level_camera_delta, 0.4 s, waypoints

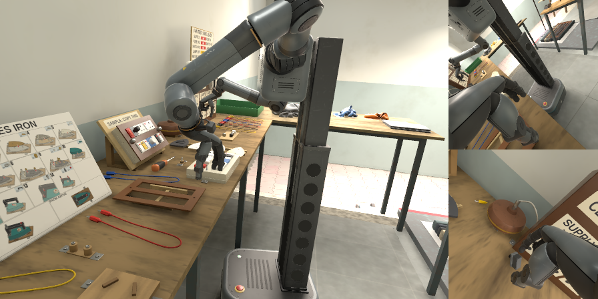R -94 340 1779, 0 100 -1, -99 0 17, 26, tips 17 16 124, 26 73 125, 6 44 75, -13 40 67. L -28 305 776, 0 100 0, -53 0 -85, 72, tips 17 -2 124, 28 -91 125, 6 -91 125, -13 -41 66. Base. Camera 463, 2 30 95, 100 -6 0

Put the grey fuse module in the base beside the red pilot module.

R506506498501565500497t499503500i500500500m500500499r500501500 L500500500500500500501t500500500i500500500m500500500r500500500 B500500500
